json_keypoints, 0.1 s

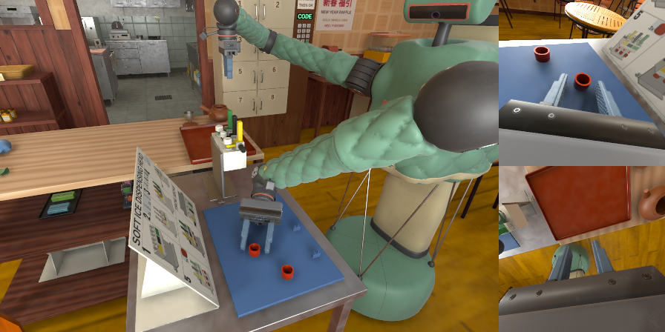R 624 -409 323, 0 0 -100, -15 -99 0, 36. L 779 155 21, 54 75 -38, 81 -58 -1, 49. Base. Camera 993 564 519, -37 -78 -50, -91 42 1
{"right": {"points": [624.1, -408.6, 442.8, 628.1, -381.3, 322.7, 619.8, -436.4, 322.9]}, "left": {"points": [715.0, 64.6, 67.3, 807.6, 134.6, 21.2, 751.2, 175.0, 21.6]}, "base": [0.0, 0.0, 0.000]}

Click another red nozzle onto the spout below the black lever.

{"right": {"points": [624.4, -408.3, 442.7, 628.3, -381.1, 322.7, 620.0, -436.3, 322.8]}, "left": {"points": [714.0, 64.7, 68.7, 791.1, 145.3, 22.1, 767.4, 162.6, 22.1]}, "base": [0.0, -0.1, 0.000]}
